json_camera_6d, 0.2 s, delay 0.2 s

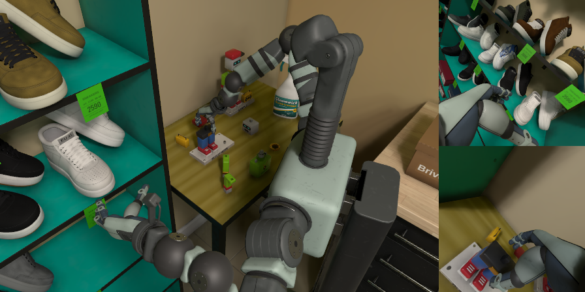R -52 -76 1371, -2 75 66, -73 -46 51, 65, tips 13 1 105, 20 78 106, 5 78 105, -8 33 55. L -196 103 711, -16 -56 81, 94 -34 -5, 81, tips 13 10 103, 18 -89 104, 3 -89 105, -11 -90 102. Base. Camera 986, 1 -75 -66
{"right": {"position": [-0.052, -0.076, 1.371], "rotation": [-0.686, 0.471, -0.555, -0.728, -0.460, 0.509], "gripper": 0.065, "thumb": [0.013, 0.001, 0.105], "index": [0.020, 0.078, 0.106], "middle": [0.005, 0.078, 0.105], "ring": [-0.008, 0.033, 0.055]}, "left": {"position": [-0.196, 0.103, 0.711], "rotation": [-0.306, -0.753, -0.583, 0.938, -0.342, -0.050], "gripper": 0.081, "thumb": [0.013, 0.010, 0.103], "index": [0.018, -0.089, 0.104], "middle": [0.003, -0.089, 0.105], "ring": [-0.011, -0.090, 0.102]}, "base": [0.000, 0.000, 0.000]}

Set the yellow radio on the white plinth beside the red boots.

{"right": {"position": [-0.084, -0.125, 1.365], "rotation": [-0.649, 0.342, -0.680, -0.749, -0.448, 0.489], "gripper": 0.069, "thumb": [0.013, -0.001, 0.105], "index": [0.020, 0.079, 0.106], "middle": [0.005, 0.080, 0.105], "ring": [-0.008, 0.033, 0.056]}, "left": {"position": [-0.196, 0.103, 0.711], "rotation": [-0.305, -0.753, -0.583, 0.939, -0.342, -0.049], "gripper": 0.081, "thumb": [0.013, 0.010, 0.103], "index": [0.018, -0.089, 0.104], "middle": [0.003, -0.089, 0.105], "ring": [-0.011, -0.090, 0.102]}, "base": [0.000, 0.000, 0.000]}
